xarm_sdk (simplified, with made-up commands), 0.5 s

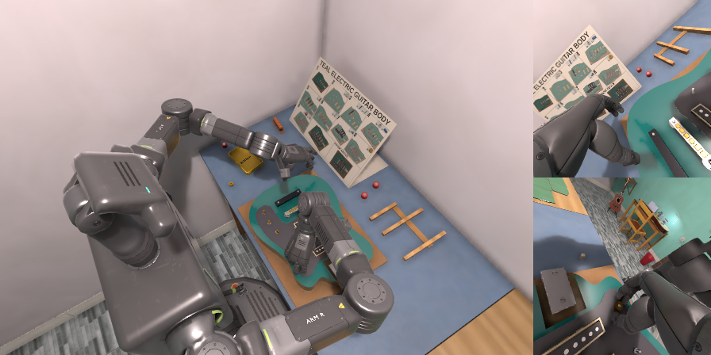R 318 -54 891, 0 0 -100, -82 -57 0, 22, tips 15 28 124, 24 65 125, 6 65 126, -10 40 66, -22 39 59. L 464 201 957, 0 0 -100, -100 9 0, 79, tips 16 2 125, 21 -92 126, 4 -92 126, -16 -136 106, -28 -60 108. Base. Camera 126 -319 1890, 21 50 -84, 86 -51 -9
right.set_servo_cartesian([318.0, -54.4, 891.1, 179.8, 0.1, -55.5])
right.set_gripper_position(196)
right.move_thumb(14.8, 28.1, 124.5)
right.move_index(24.0, 65.5, 125.4)
right.move_middle(6.1, 64.9, 125.5)
right.move_ring(-9.7, 40.1, 65.7)
right.move_little(-21.5, 39.4, 59.4)
left.set_servo_cartesian([463.9, 201.0, 957.5, 179.8, 0.0, -95.3])
left.set_gripper_position(699)
left.move_thumb(15.6, 2.2, 124.9)
left.move_index(21.0, -91.6, 125.8)
left.move_middle(3.9, -92.0, 125.6)
left.move_ring(-16.2, -136.2, 105.9)
left.move_little(-28.2, -59.9, 108.5)
base.move(0.0, 0.0, 0.0)

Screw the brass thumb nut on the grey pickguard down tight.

right.set_servo_cartesian([318.2, -53.7, 891.4, 180.1, 0.1, -61.5])
right.set_gripper_position(0)
right.move_thumb(14.9, 35.4, 124.5)
right.move_index(24.1, 60.2, 125.6)
right.move_middle(6.1, 58.7, 125.8)
right.move_ring(-9.8, 40.1, 65.7)
right.move_little(-21.1, 39.0, 59.5)
left.set_servo_cartesian([463.9, 201.5, 957.4, 179.8, 0.0, -95.3])
left.set_gripper_position(697)
left.move_thumb(15.9, 2.0, 125.2)
left.move_middle(3.9, -91.6, 125.6)
left.move_ring(-16.1, -136.2, 106.0)
left.move_little(-27.9, -60.8, 108.3)
base.move(0.1, 0.0, 0.0)
